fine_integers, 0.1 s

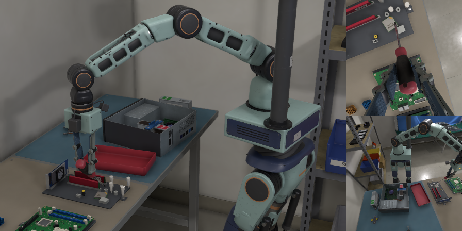R 334 573 172, -1 1 -100, -99 -17 0, 30. Base. Camera -775 1574 945, 56 -73 -38, -79 -61 0
33397,57336,17193,-23968,20214,222,3001,0,0,0

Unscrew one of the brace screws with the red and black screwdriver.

33562,56959,17793,-23599,19899,1028,2047,-6,2,0
